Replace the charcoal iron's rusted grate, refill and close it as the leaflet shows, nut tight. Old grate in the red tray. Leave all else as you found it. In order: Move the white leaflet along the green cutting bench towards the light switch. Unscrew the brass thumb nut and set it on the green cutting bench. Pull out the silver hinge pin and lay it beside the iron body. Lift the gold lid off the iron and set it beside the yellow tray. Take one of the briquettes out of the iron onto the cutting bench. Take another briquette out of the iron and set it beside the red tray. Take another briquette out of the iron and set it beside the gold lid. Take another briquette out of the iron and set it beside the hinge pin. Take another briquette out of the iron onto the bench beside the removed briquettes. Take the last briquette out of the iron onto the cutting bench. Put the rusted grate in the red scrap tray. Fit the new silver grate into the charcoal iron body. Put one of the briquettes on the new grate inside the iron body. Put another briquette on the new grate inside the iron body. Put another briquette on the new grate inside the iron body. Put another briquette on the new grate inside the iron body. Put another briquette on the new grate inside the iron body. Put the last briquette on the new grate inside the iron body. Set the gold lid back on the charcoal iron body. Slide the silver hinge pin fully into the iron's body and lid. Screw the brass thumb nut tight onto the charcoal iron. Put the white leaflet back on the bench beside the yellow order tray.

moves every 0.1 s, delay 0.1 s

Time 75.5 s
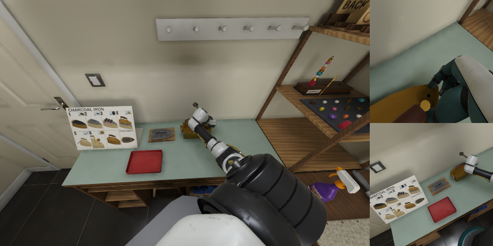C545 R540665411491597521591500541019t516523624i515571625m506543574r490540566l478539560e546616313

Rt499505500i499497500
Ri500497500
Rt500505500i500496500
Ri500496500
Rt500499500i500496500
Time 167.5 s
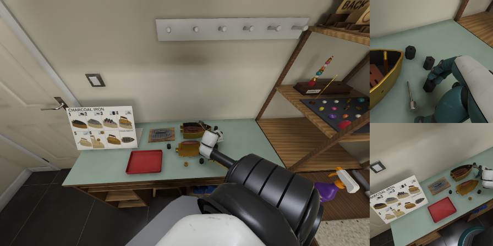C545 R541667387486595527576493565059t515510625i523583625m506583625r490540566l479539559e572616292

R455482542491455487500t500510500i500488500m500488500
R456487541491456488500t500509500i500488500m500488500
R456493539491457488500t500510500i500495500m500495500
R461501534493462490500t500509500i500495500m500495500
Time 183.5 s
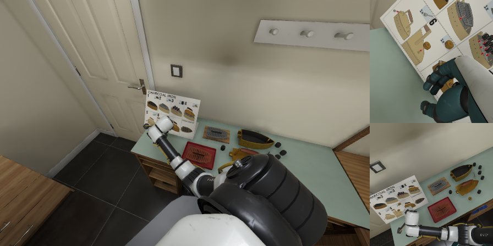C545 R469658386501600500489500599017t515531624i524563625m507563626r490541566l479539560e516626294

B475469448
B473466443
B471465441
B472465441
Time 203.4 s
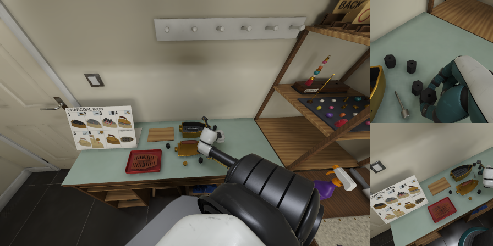C545 R543661385488591541596500527011t515528624i515564625m506544566r490541558l479540553e566619293

R454496544500502500500m500501498r499501499l500501499
R454501544
R454503544500502500500
R455504542r500501499l500501499
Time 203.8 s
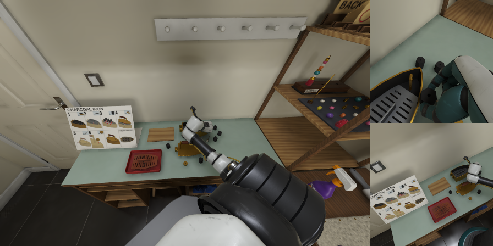C545 R527660402489591540597501525011t515528624i515564625m506545563r490542557l478541552e539623305

R460503537
R469502528
R481500517501501500500
hold
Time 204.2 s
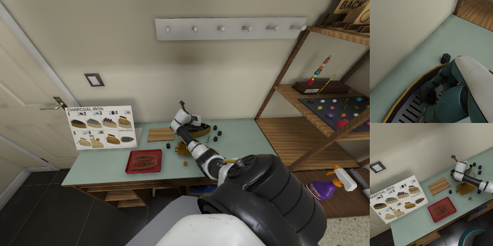C545 R513661415490591540597500524011t515528624i515564625m506545563r490542556l478542551e521616314

hold
R501498498
hold
hold
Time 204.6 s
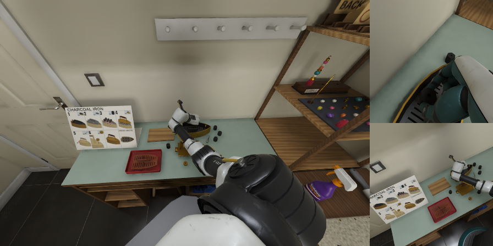C545 R512661416490591541597500523011t515528624i515564625m506545563r490542556l478542551e520616315

hold
hold
R501498498
hold
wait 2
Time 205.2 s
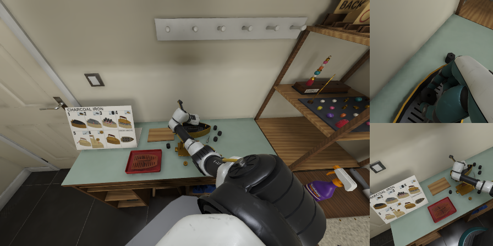C545 R512661416490591541597500523011t515528624i515564625m506545563r490542556l478542551e520616315

R501507499499500501500
R501517498
R501525498499500501500
R500525498
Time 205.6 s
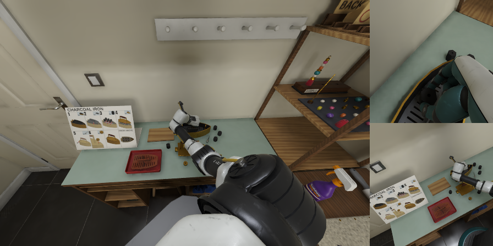C545 R513667416489591539597502523011t515528624i515564625m506545563r490542556l478542551e520616315

R500520499
R500513499
R500506498
hold
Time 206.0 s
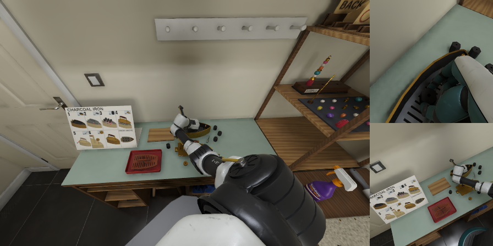C545 R513674416489591539597502523011t515528624i515564625m506545563r490542556l478542551e518615315

hold
hold
Rt502510497i502490497
Rt501503499i501497499
Rt500499500i500501500
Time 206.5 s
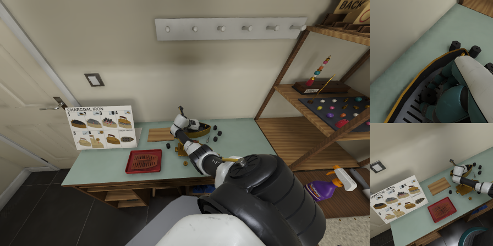C545 R513674416489591539597502523012t515528624i516565625m506545563r490542556l478542551e518615315

Rt500497500i500503500
Rt500497500i500503500
hold
R500496499i500502500m500499503r500499502l500498502
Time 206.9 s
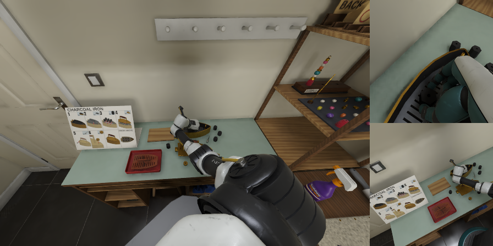C545 R513674416489591539597502523017t515525624i516568625m506545563r490542556l478542551e518615315

R500486499t500499500m500500506r500499504l500499503
R503474499m500500506l500499504
R513463496499500500500i499501500m500500506r500499506
R527460494498499499500m500500502l501498504
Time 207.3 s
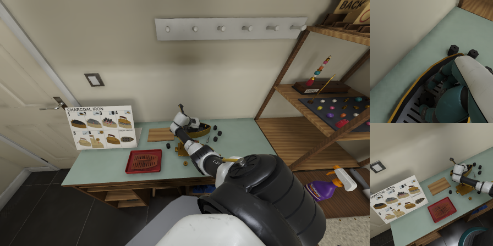C545 R514667416489591539597502523018t515524624i516570625m506544570r490541561l478541555e522616314

R543469491496498498500m500500502r500499505l501499504
R555482489496498498500m500500502r500500502l501499503
R561494487495498498500m500500503r500500502
R562500487495498498500l500500501
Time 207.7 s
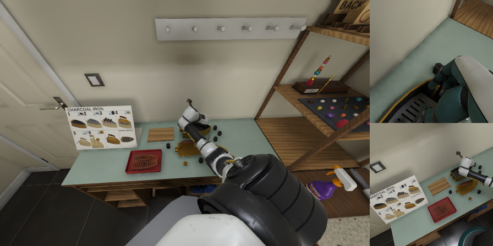C545 R533659412490593534597501525018t515524624i515570625m507544573r490540565l479539559e541617313

R562504487495498498500
R561508487495498498500
R557514488495499498500
R552521489495499498500
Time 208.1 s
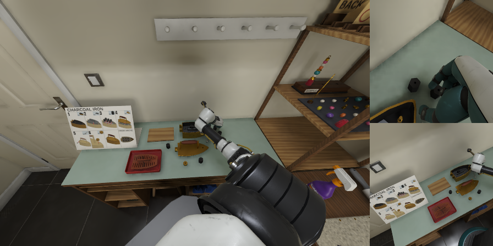C545 R556662408492596528596500528018t515524624i515570625m507544574r490540566l478539559e562612310

R537524491
R521522494498499499500
R507514497
hold
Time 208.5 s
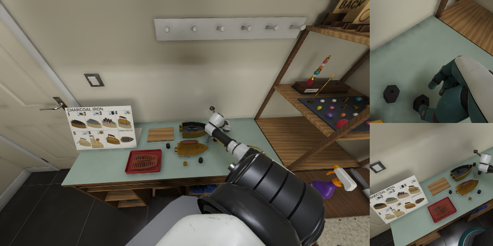C545 R566671405492597524596500529018t515524624i515570625m507544574r490540566l478539559e566611308

hold
hold
hold
R499508500t500497500i500502500
R499517500501499500500
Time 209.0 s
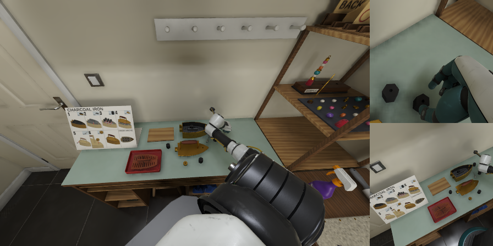C545 R566671405493597524596500529019t515524624i515570625m507544574r490540566l478539559e565611308

R498521500
R499517499
R499509499
hold
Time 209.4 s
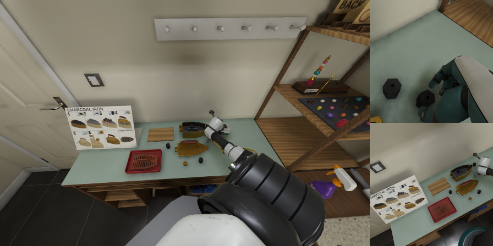C545 R566679405492597525595500530022t515521624i515572625m507544574r490540566l478539559e561614307

R499498500
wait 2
Rt500504500i500496500
hold
Rt500504500i500496500
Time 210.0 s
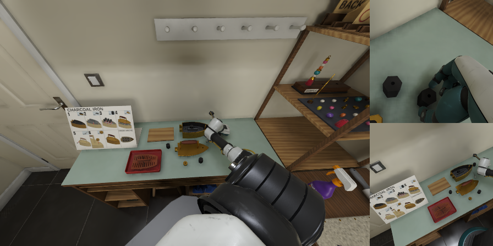C545 R566680405492597525595500530020t515523624i515570625m507544574r490540566l478539559e561614308

Rt500503500i500496500
Rt500503500i500496500
Ri500496500
Rt500503500
